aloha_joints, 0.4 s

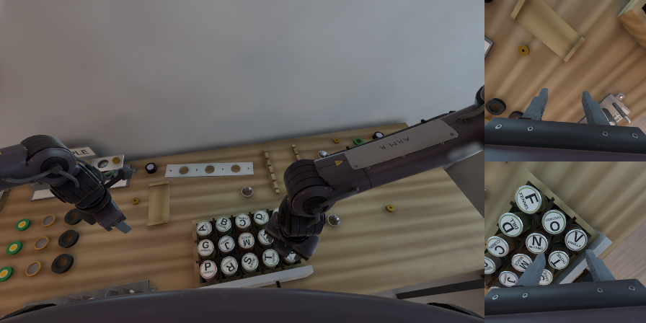R joints 92 30 -123 128 -63 -18 38, 286 -109 134, 0 0 -100, -57 -82 0, 66. L joints 94 75 -123 116 -63 -11 82, 358 340 132, -1 0 -100, -71 -70 1, 55. Torso joints 868. Base. Head 0 55. Camera 128 2 748, 57 0 -82, 0 -100 0
[1.649, 1.306, -2.145, 2.018, -1.106, -0.186, 1.439, 0.50, 1.603, 0.526, -2.149, 2.229, -1.092, -0.313, 0.656, 0.60, 0.868, 0.000, 0.000, 0.000, -0.003, 0.958]

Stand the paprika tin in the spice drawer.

[1.655, 1.311, -2.143, 2.022, -1.114, -0.184, 1.440, 0.50, 1.654, 0.953, -2.160, 2.285, -1.130, -0.297, 0.287, 0.60, 0.865, 0.000, 0.000, 0.000, -0.004, 0.956]
